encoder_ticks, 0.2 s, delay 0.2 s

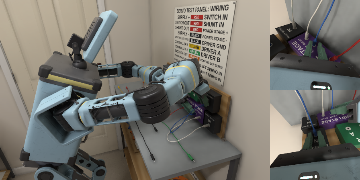R joints 136 38 -102 83 -93 74 -134, 661 -242 182, 44 0 -90, 0 100 0, 19. L joints 116 0 -97 62 -99 43 -104, 659 -139 74, 44 -52 -74, -1 82 -58, 19. Torso joints 409. Base. Camera 185 -853 594, 20 89 -41, 96 -26 -7
3594,2483,893,2997,985,2887,526,19,3372,2049,949,2751,924,2535,869,19,409,0,0,2048

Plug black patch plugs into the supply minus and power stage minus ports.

3650,2477,856,3099,969,2944,761,19,3450,2168,901,2983,838,2635,1154,19,408,0,0,2048
